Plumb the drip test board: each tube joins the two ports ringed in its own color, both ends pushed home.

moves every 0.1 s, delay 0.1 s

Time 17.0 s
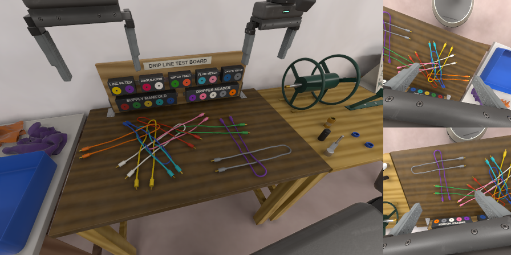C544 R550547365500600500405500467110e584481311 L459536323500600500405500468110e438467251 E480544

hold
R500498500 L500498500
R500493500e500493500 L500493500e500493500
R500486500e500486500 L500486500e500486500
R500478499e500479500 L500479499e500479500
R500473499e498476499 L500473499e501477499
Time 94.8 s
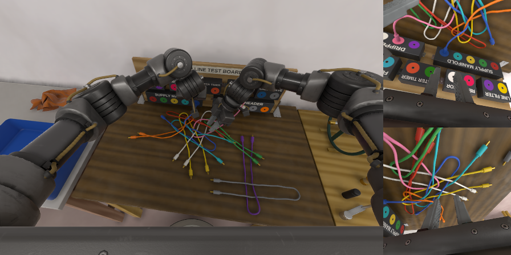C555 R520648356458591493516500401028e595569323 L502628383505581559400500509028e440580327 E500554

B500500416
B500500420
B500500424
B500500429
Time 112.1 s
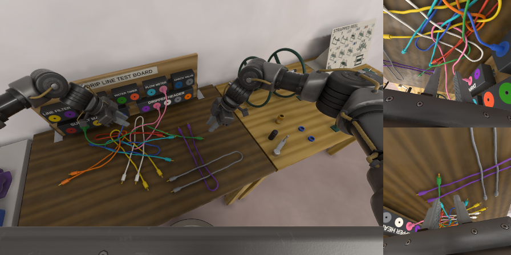C555 R519649356458591493516500401028e594570324 L431644362546587517465500594028e367575299 E500554

L524496504499521503500
L525496505499521503500
L525498504500521503500e531488528
L526501504500521503500e533485526
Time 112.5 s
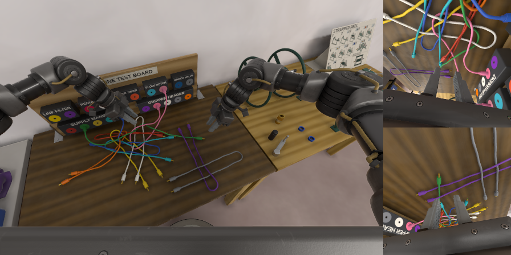C555 R519649356458591493516500401028e594570324 L441642364545589501496500600028e380570313 E500554

L526513502500518503500e534492524
L527529501500515502500
L524541499500510501500
L518541498
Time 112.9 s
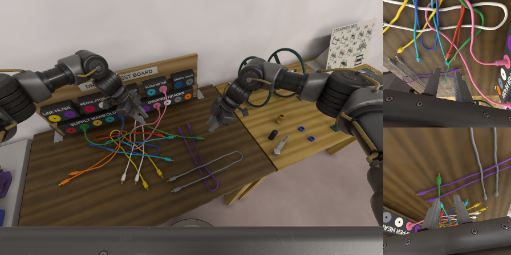C555 R519648356458591493516500401028e594570324 L450647365542591492518500598028e390569319 E500554

L511533498
L506524498
L504514498
L502506499
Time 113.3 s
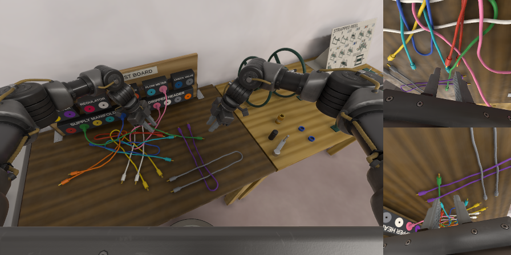C555 R519648356458591493516500401028e594569323 L456661364541591490522500598028e398577321 E500554

hold
hold
hold
L504510500500501498492
L509521499499502496500
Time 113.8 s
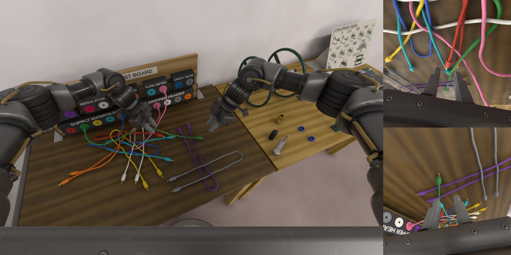C555 R519648356458591493516500401028e594569323 L456662364541591491522500598028e398577321 E500554

L510529498499502496500
L508527499
L505522500500500499500
L503516499
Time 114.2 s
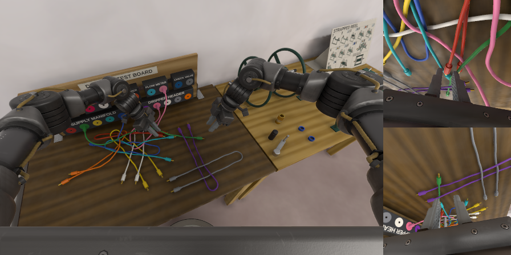C555 R519648356458591493516500401028e594569323 L459672363545589489524500597020e405584320 E500554

hold
L500503499
L500501500
L500501500500500500480
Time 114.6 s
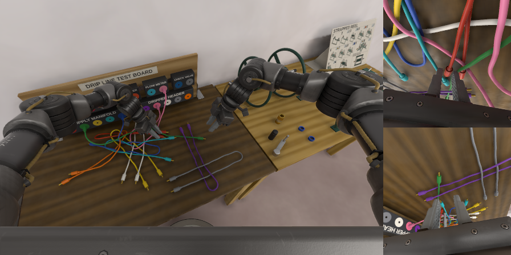C555 R519648356458591493516500401028e594570324 L460675363545589489524500597020e406585321 E500554

hold
hold
hold
hold
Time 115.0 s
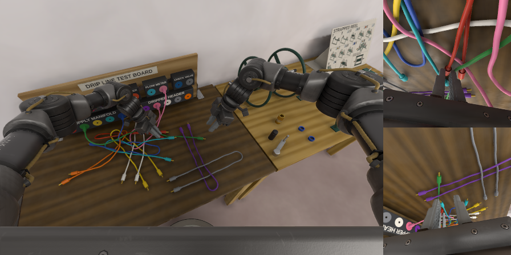C555 R519648356458591493516500401028e594570324 L460675363545589489524500597000e406585321 E500554

hold
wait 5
L500500500500500500526
hold
hold
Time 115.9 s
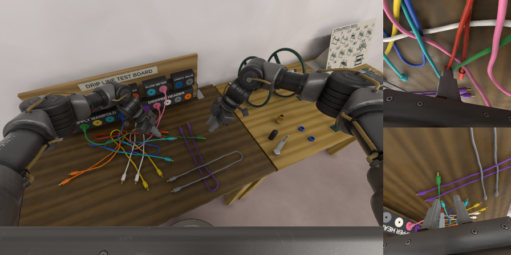C555 R519648356458591493516500401028e594570324 L460675363545589489524500597003e406585321 E500554

hold
hold
hold
hold
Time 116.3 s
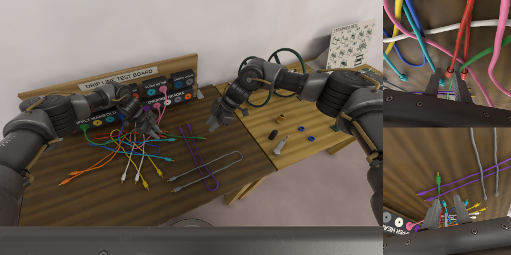C555 R519648356458591493516500401028e594570324 L460675363545589489524500597026e406585321 E500554

hold
L502502502500499499496
L503504504500498498500
L503507504500497498500
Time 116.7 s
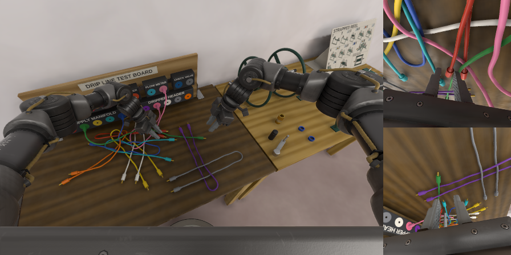C555 R519648356458591493516500401028e594569324 L460676364546588489523500597022e407586321 E500554

L502508503
L501506501500499499500
hold
hold
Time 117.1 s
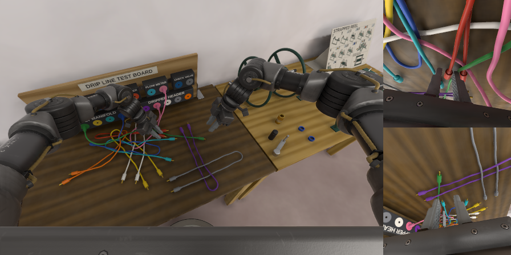C555 R519648356458591493516500401028e594570324 L461677365548587490521500598022e408587320 E500554

L500501500500500500478
hold
hold
L500501499
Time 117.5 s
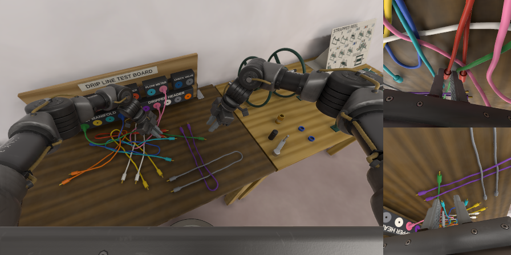C555 R519648356458591493516500401028e594570324 L461678365548587491521499598014e408587320 E500554

hold
hold
L494492500
L487481502
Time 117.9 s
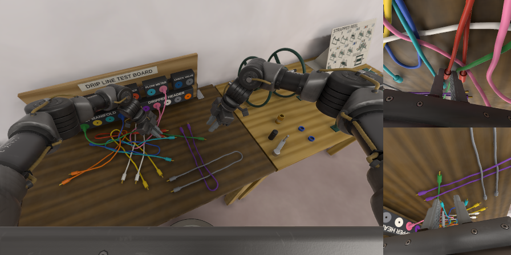C555 R519648356458591493516500401028e594570324 L461677365548587491521499598014e407587320 E500554

L479465504
L477453504
L478444504
L480442503499500500500
